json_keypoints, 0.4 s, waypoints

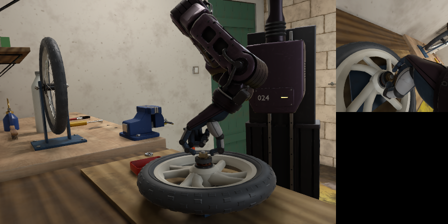R 502 -96 105, 0 0 -100, 16 -99 0, 17, tips 14 18 91, 14 60 92, 5 36 62, -8 34 56, -18 33 50. Base. Camera 1036 119 278, -87 -48 -12, -48 88 -6
{"arm": {"points": [501.3, -96.5, 224.9, 498.6, -77.7, 104.9, 504.6, -114.5, 104.8], "thumb": [13.8, 18.3, 90.6], "index": [13.8, 60.1, 91.6], "middle": [5.2, 36.4, 62.3], "ring": [-8.3, 33.8, 55.7], "little": [-18.0, 33.0, 49.7]}, "base": [0.0, 0.0, 0.000]}

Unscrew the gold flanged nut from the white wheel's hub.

{"arm": {"points": [501.7, -96.4, 224.7, 497.3, -81.6, 104.8, 506.2, -110.2, 104.7], "thumb": [14.8, 23.3, 90.5], "index": [14.8, 55.1, 91.6], "middle": [5.2, 36.4, 62.4], "ring": [-8.2, 33.8, 56.0], "little": [-17.6, 33.4, 49.3]}, "base": [0.0, 0.1, 0.000]}
